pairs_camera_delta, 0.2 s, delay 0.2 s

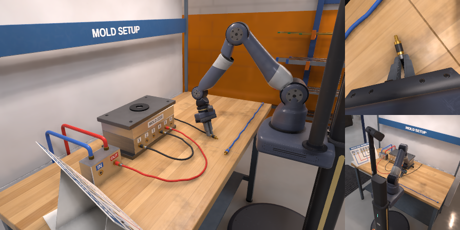R 198 98 1229, 24 97 9, -81 25 -52, 10. Base. Camera 588, -3 -92 -39

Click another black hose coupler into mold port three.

position x=-7 y=-5 z=+8 grip=-10 | base forward=+0 left=+0 turn_left=+0.0
